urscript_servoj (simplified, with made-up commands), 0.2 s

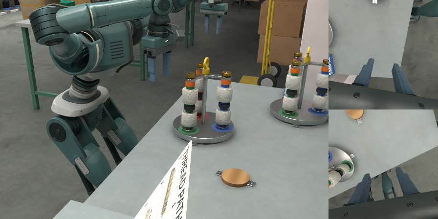R joints 144 58 -122 109 -60 96 61, 388 -283 331, 0 0 -100, -28 -96 0, 53. L joints 119 69 -91 104 -73 112 -61, 391 358 332, 0 0 -100, -99 15 0, 40. Torso joints 343. Base. Camera 773 -1268 698, -32 85 -41, 94 35 0
right: servoj([2.5140, 1.0060, -2.1378, 1.9055, -1.0510, 1.6709, 1.0648])
right: rq_move(132)
left: servoj([2.0772, 1.2118, -1.5916, 1.8180, -1.2739, 1.9594, -1.0565])
left: rq_move(163)
set_torso([0.343])
set_base([0.000, 0.000, 0.0000])

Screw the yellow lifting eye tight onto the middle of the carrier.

halt
